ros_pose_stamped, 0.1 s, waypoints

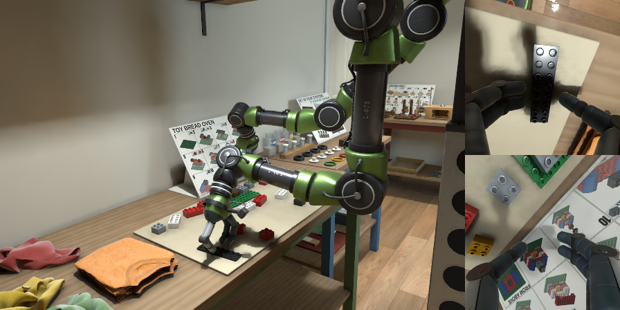R 714 -118 886, 43 2 -90, 60 74 30, 44, tips 0 -31 145, 12 30 147, -12 30 147. L 406 357 824, -1 6 -100, -12 99 6, 42, tips 0 30 129, 12 -29 131, -12 -29 130. Base. Camera -192 996 1317, 62 -74 -26, -77 -63 -4
right_pose: {position: {x: 0.7141, y: -0.1185, z: 0.8861}, orientation: {x: 0.348, y: 0.911, z: 0.089, w: 0.204}}
right_gripper: {position: 0.0438}
right_thumb: {thumb_x: 0.0000, thumb_y: -0.0310, thumb_z: 0.1452}
right_index: {index_x: 0.0115, index_y: 0.0297, index_z: 0.1466}
right_middle: {middle_x: -0.0115, middle_y: 0.0301, middle_z: 0.1469}
left_pose: {position: {x: 0.4064, y: 0.3566, z: 0.8237}, orientation: {x: 0.059, y: -0.998, z: -0.030, w: 0.004}}
left_gripper: {position: 0.0417}
left_thumb: {thumb_x: 0.0000, thumb_y: 0.0298, thumb_z: 0.1292}
left_index: {index_x: 0.0115, index_y: -0.0293, index_z: 0.1306}
left_middle: {middle_x: -0.0115, middle_y: -0.0287, middle_z: 0.1302}
base: {forward: 0.0000, left: 0.0000, turn_left: 0.000}

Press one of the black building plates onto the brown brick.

right_pose: {position: {x: 0.7141, y: -0.1177, z: 0.8857}, orientation: {x: 0.346, y: 0.911, z: 0.088, w: 0.204}}
right_gripper: {position: 0.0443}
right_thumb: {thumb_x: 0.0000, thumb_y: -0.0311, thumb_z: 0.1451}
right_index: {index_x: 0.0115, index_y: 0.0295, index_z: 0.1463}
right_middle: {middle_x: -0.0115, middle_y: 0.0304, middle_z: 0.1466}
left_pose: {position: {x: 0.4061, y: 0.3564, z: 0.8119}, orientation: {x: 0.062, y: -0.998, z: -0.030, w: -0.002}}
left_gripper: {position: 0.0410}
left_thumb: {thumb_x: 0.0000, thumb_y: 0.0290, thumb_z: 0.1288}
left_index: {index_x: 0.0115, index_y: -0.0287, index_z: 0.1306}
left_middle: {middle_x: -0.0115, middle_y: -0.0282, middle_z: 0.1298}
base: {forward: 0.0004, left: 0.0001, turn_left: 0.000}
